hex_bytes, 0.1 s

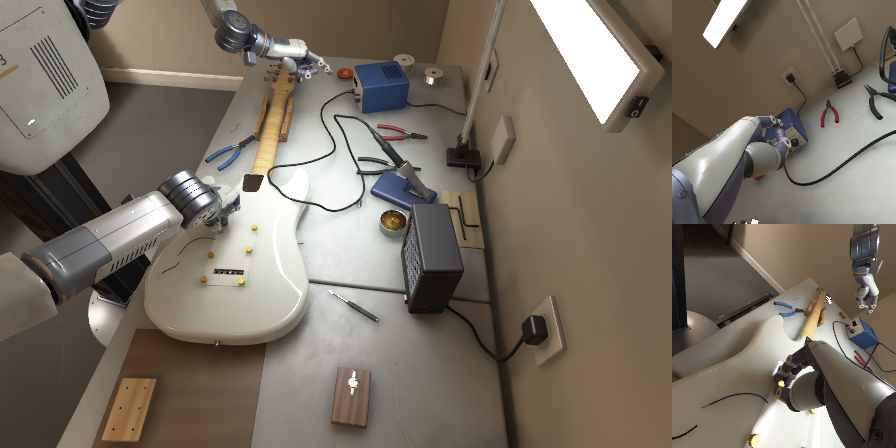R -249 637 490, -1 100 -1, -3 1 100, 2, tips 14 38 124, 24 55 125, 6 55 125, -10 43 56, -22 42 50. L -79 579 938, 36 93 9, -90 37 -22, 0, tips 33 -78 94, 29 -110 121, 5 -40 64, -10 -37 59, -22 -37 54. Base. Camera 716, 0 79 61, 100 0 0

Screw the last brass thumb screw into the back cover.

800800800800800800FF67F47D980D80780D806800813807800800800800800800800800800800800800FFF800800800800800800800800800800800800800800800800800800
